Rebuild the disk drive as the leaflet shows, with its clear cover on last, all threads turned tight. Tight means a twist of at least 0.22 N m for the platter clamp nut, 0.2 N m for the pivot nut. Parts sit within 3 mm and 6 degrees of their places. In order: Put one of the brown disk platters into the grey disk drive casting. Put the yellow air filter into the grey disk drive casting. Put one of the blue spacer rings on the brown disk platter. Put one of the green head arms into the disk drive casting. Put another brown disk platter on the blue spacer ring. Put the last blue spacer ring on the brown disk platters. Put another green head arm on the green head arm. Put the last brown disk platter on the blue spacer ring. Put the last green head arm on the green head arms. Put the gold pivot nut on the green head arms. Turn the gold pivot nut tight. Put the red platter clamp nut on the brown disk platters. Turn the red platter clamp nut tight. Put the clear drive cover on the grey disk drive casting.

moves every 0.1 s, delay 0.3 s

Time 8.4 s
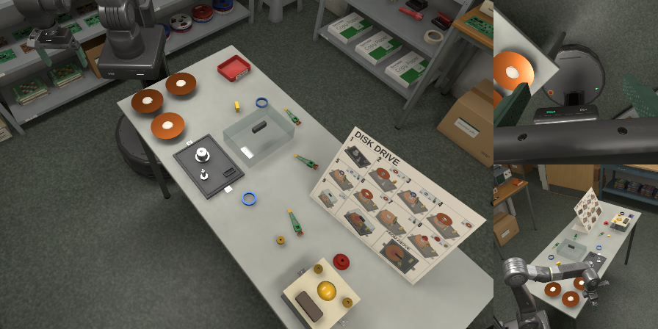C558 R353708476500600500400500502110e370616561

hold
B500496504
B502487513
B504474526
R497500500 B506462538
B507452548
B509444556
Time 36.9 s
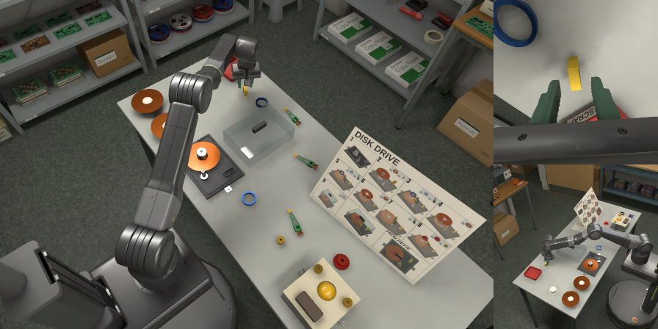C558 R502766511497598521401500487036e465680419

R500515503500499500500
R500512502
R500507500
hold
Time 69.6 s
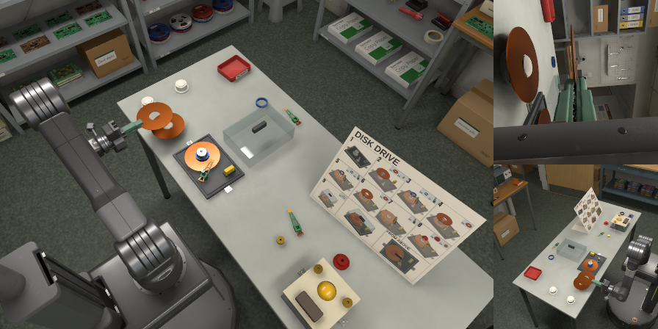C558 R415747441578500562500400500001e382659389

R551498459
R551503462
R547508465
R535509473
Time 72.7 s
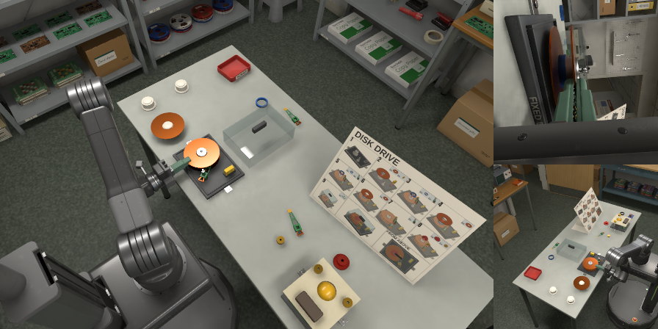C558 R453765419579500562500400500001e397681414

R500501499500500500510
R500500499500500500507
hold
hold
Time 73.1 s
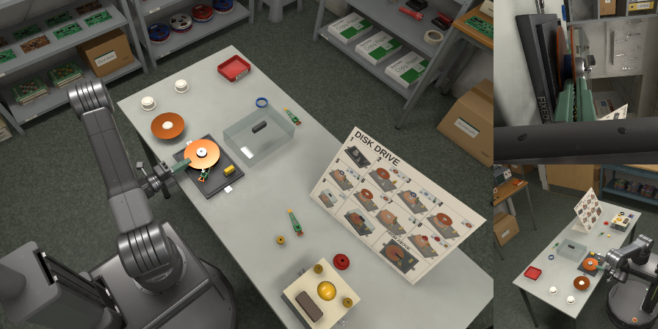C558 R453767419579500562500400500001e396684415

hold
hold
hold
hold
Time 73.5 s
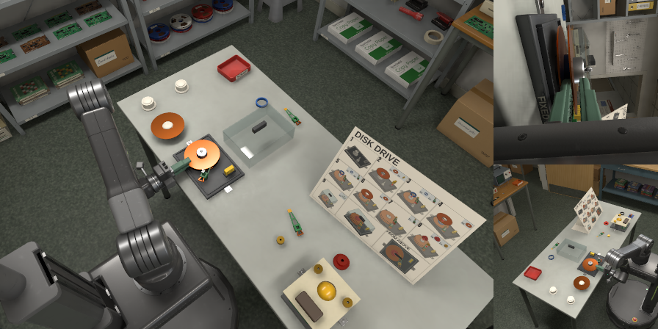C558 R453767419579500562500400500007e396684415

R501499499
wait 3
R495500495
R489500490
R483499486
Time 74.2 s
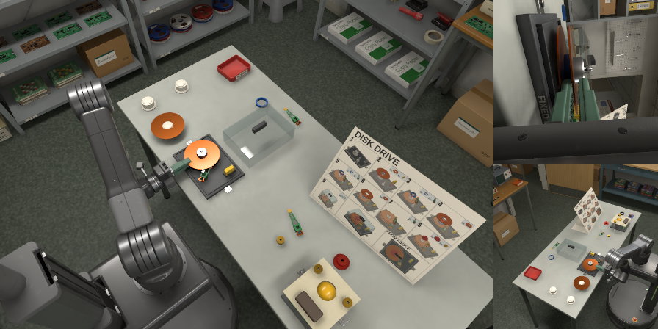C558 R453767419579500562500400500007e396684415

R481497485500500500540
R479488489500502500540
R481476498499506498540
R490462512498514496540
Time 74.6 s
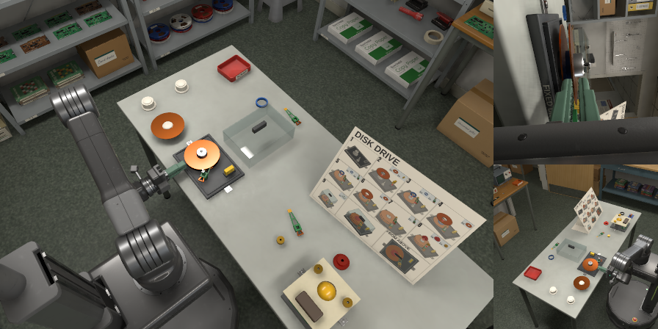C558 R446767414578500562500400500007e382684407

R501453524496523495540
R513455532492532497540
R521462535488537500526
R527471536486538505500
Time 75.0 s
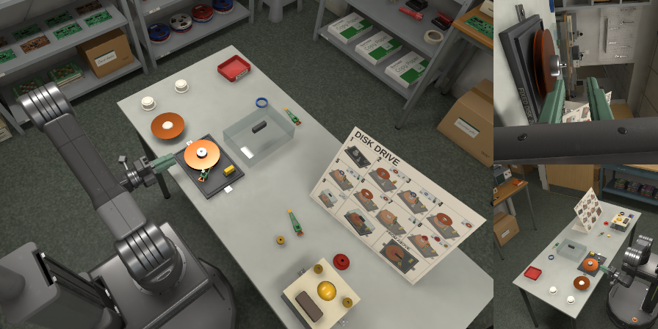C558 R442751419590497544495400504046e384663394

R531479537486536511500
R534488537487533518500
R536496536489529523500
R537503536491524528500
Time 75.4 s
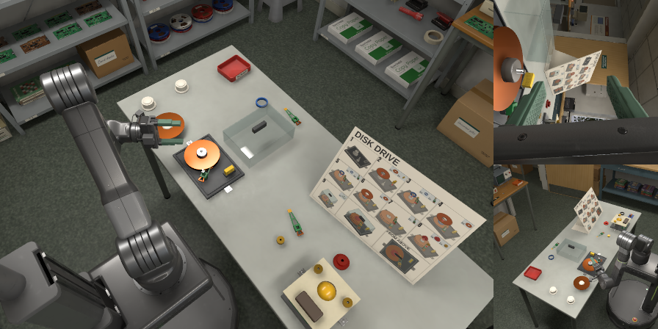C558 R452738435599509489511403523072e405654399

R538508537494520532500
R539513538499515535500
R540517538504510538500
R540520538509503539500
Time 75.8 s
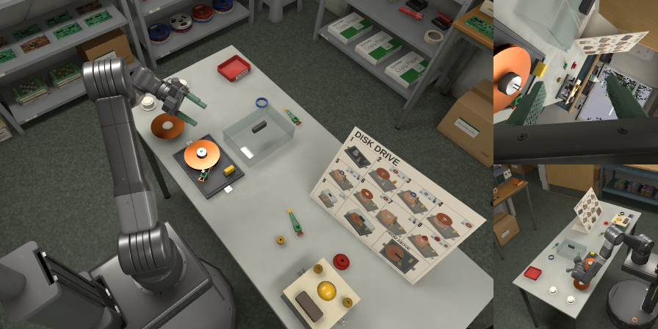C558 R468739451575542449559422523072e424658409

R540523539514498537500
R540525540519493534500
R540527540524489531500
R541527539526486525500
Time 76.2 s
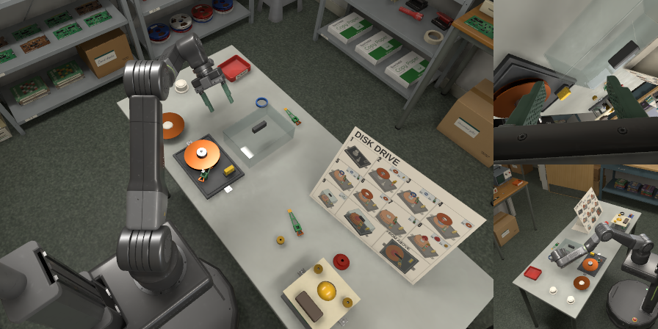C558 R486748468535580452594466511072e445665414

R542527537525485518500
R542528534520488511500
R540527529513493505500
R530521521507497502500
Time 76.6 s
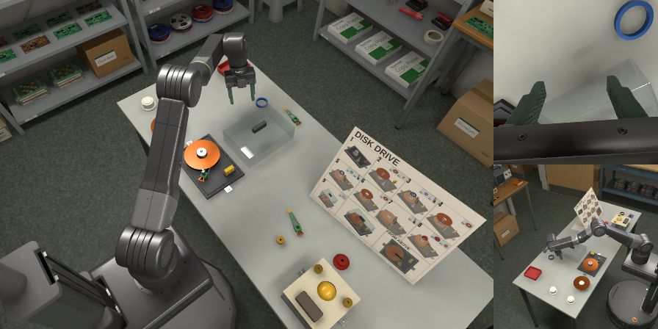C558 R505760486504599488597499524072e464671415

R519514513
R508506506
hold
hold
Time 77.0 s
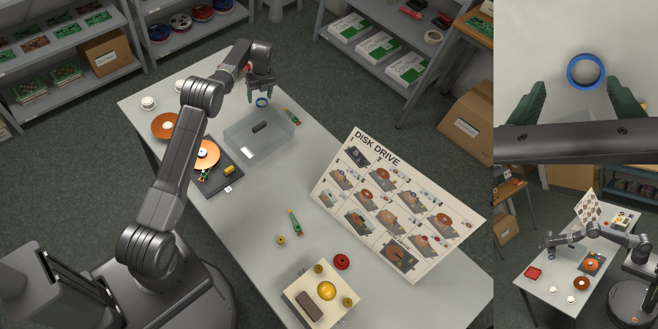C558 R519769496499600500595501531072e473686419

hold
hold
hold
R499499499
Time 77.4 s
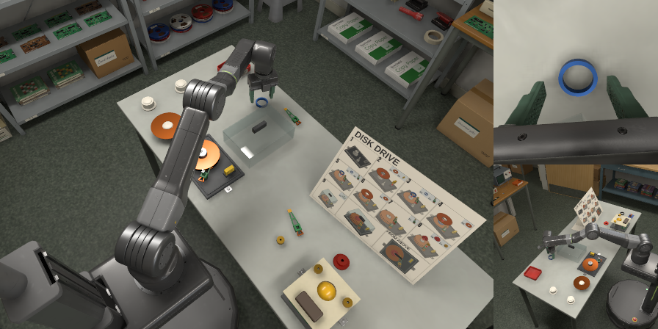C558 R519770497500600500595500531072e474687419

hold
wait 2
R500505498
R501511499
R502513499
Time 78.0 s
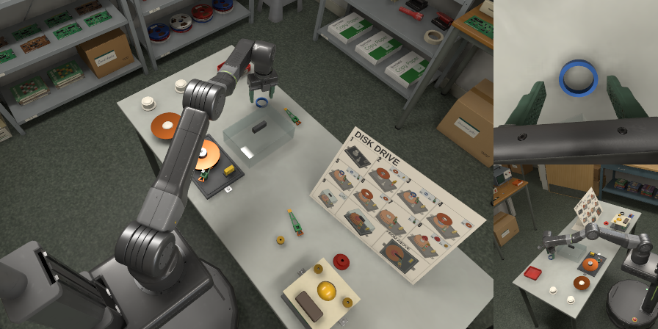C558 R519770497500600500595500531072e474687419

R502510499
R500506499
R500501499
hold
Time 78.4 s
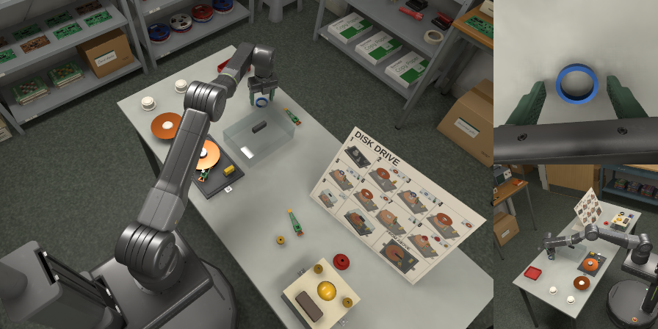C558 R520775497499600500595501531072e474690420

R500498498500499500466
hold
hold
hold
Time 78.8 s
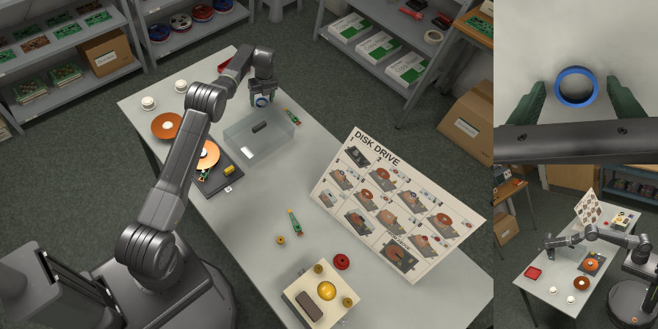C558 R520776497500600500595501531072e474691420

hold
hold
hold
hold
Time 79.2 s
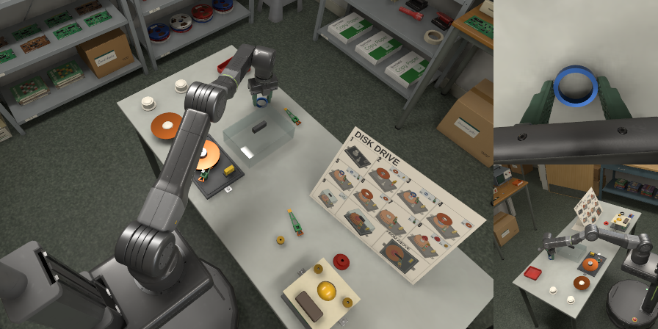C558 R520776497500600500595501531050e474691420

R498489499
R493478499
R478469495
R462467490
R452465482
R451466473
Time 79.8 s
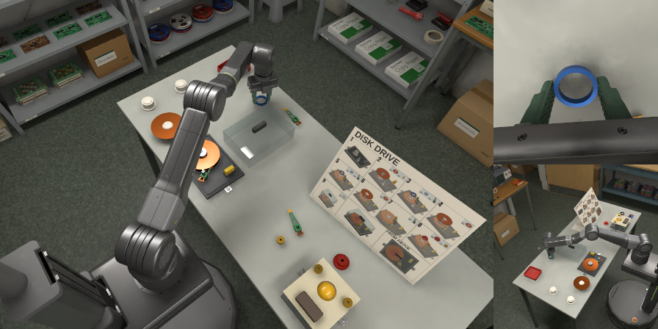C558 R517770497500600500595500531050e471684418

R455469464500501500500
R459472457
R463476451
R467480447
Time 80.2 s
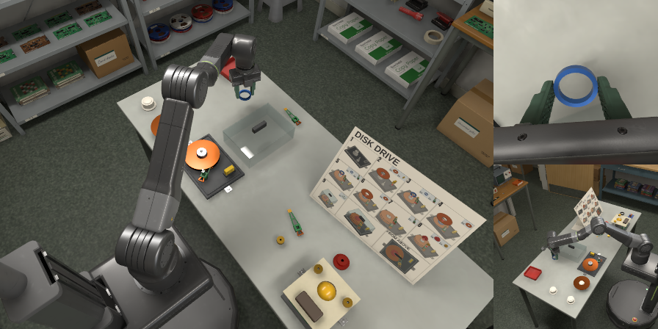C558 R497756488500600501595500531050e459659408

R470487443499500500500
R473492440
R475500439
R476507440
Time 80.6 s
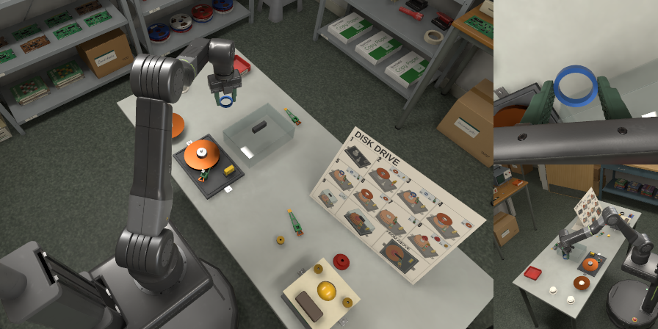C558 R481746466500600501595499531050e450639389

R476516444
R477522451
R482521464
R487516478
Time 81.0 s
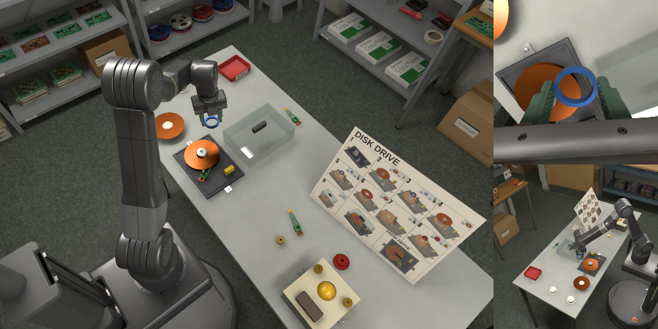C558 R470748440500600501595499531050e444628373

R494509490
hold
hold
R500499499
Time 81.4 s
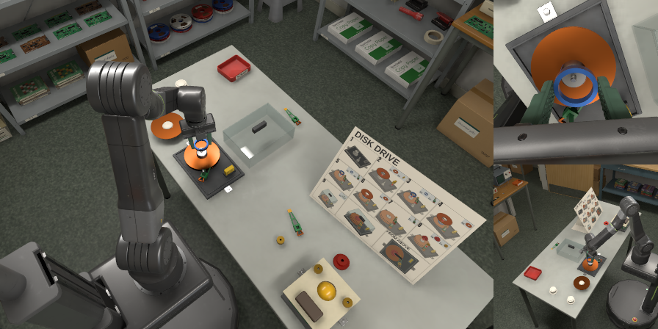C558 R463756427500600500595500531050e442627371

R500501499
R501508499
R501515499
R501517500
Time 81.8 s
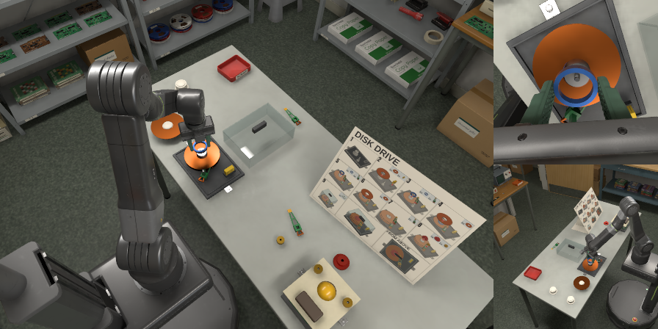C558 R463757427500600500595500531050e442627371

R501515499
R500513499
R500512499
hold
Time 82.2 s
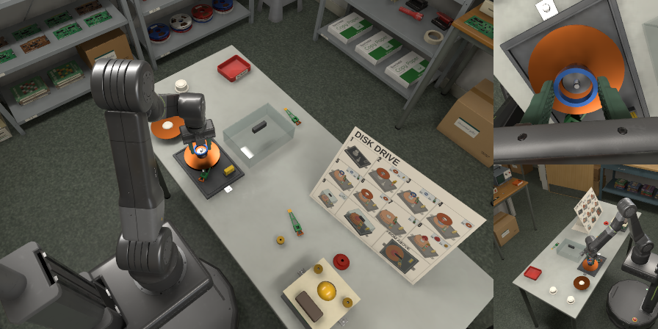C558 R463763427500600500595500531050e443630377

R500502499
hold
hold
R500500499500500500512
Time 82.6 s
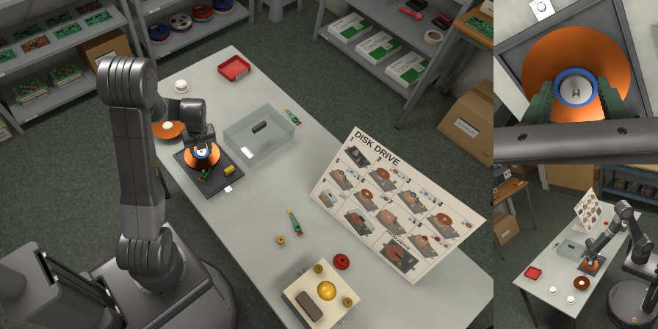C558 R463767427500600500595500531050e443631380

hold
hold
hold
R500499499
hold
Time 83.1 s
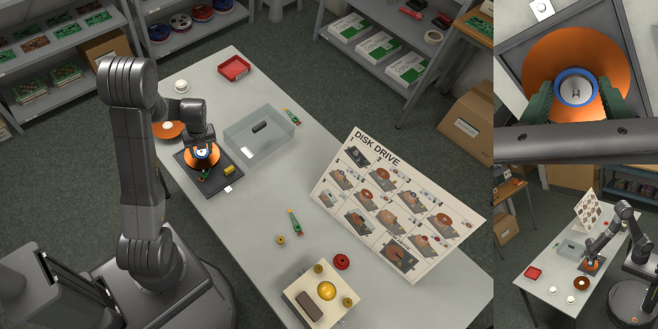C558 R463767427500600500595500531062e443632380

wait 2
R500487499
R501472500500500500480
R507458502
R516451507
R530456516
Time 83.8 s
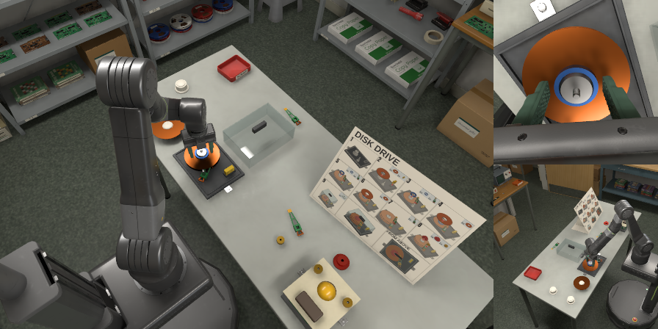C558 R463763427500600500595500531062e443629375

R541467523
R549479528500500500500
R552487529500499500500
R553494529500497500500
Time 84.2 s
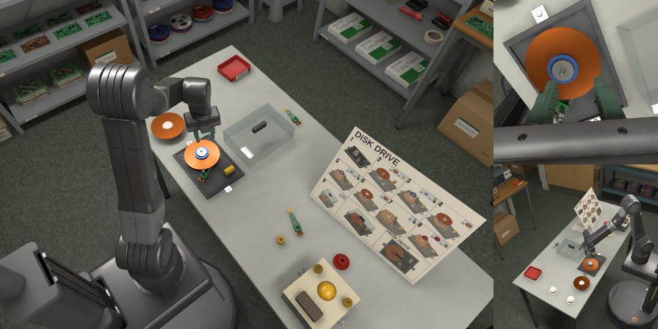C558 R473744432500600500595500531042e447626368

R553498529501494500500
R554502529501493499500
R554504529500493499500
R553507528500492499500
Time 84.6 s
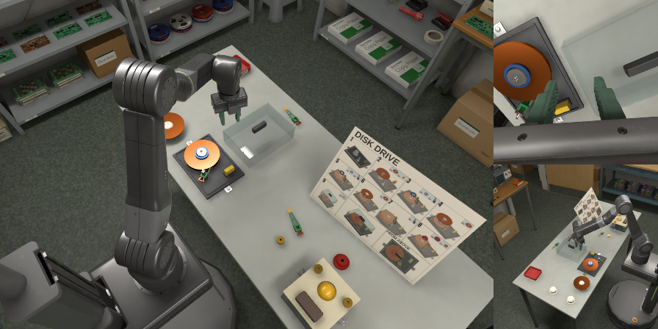C558 R496740446499600500594501534042e458633379

R552509528501492500500
R552511527501492500500
R552513527501493499500
R550515526501494499500
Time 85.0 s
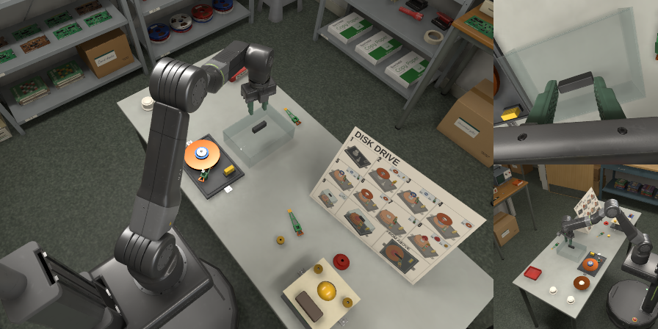C558 R519742459500600499589500545042e472647392

R546516523501496499500
R541520519
R534524514500499500500
R519532504
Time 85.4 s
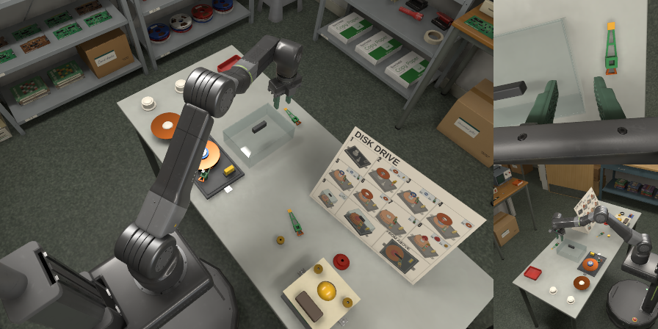C558 R542748471500600500584500554042e486669404

R504536496
R496530493
R496522495501500499500
R498512498
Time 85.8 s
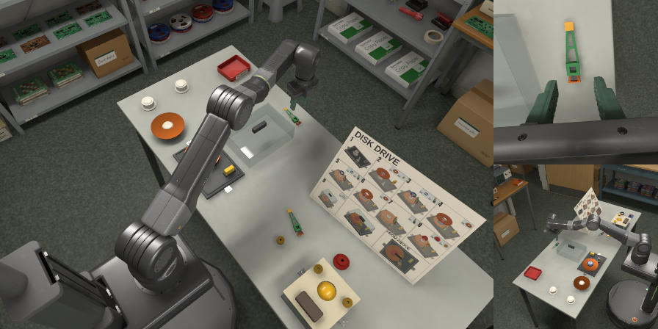C558 R554761476499600499584501555042e492684409

R499503499
hold
hold
hold
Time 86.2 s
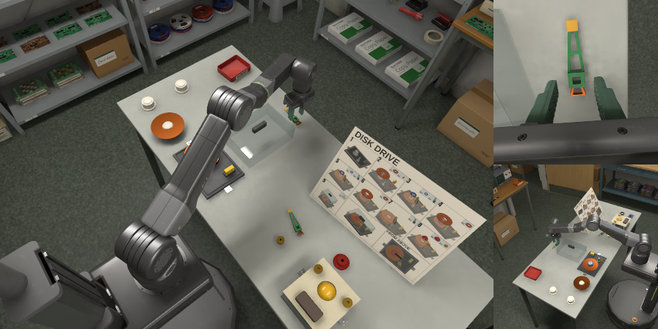C558 R553770474500600500584500555042e492684409

R500505498
R500512498
R500514498
R500511499
R500506499500501500500
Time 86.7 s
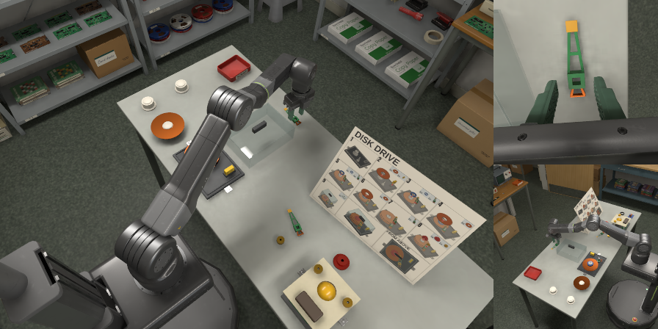C558 R553772474500600500584500555042e492685409

hold
hold
R500499498501500500460
R500499499501500500460
